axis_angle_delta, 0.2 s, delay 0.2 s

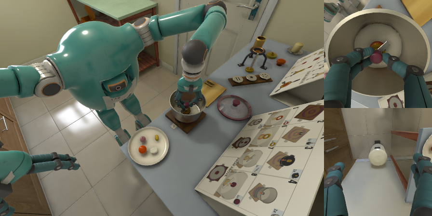R 427 -368 1053, 0 0 -100, 0 100 0, 126, tips 0 -75 146, 12 74 147, -12 74 147. L 461 131 949, 0 -1 -100, 73 69 0, 15, tips 0 15 145, 12 -16 146, -12 -17 146. Base. Camera 683 -198 1422, -47 40 -79, 69 72 -5

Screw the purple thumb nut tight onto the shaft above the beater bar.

right position: 0.0 0.0 0.0
left position: 0.0 0.0 -0.1; rotation: 0.00 -0.01 -1.00 52.2; gripper: 0.0; thumb: 0.0 -1.0 -0.4; index: 0.0 0.7 -0.2; middle: 0.0 0.8 -0.3
base: 0.0 0.0 0.0
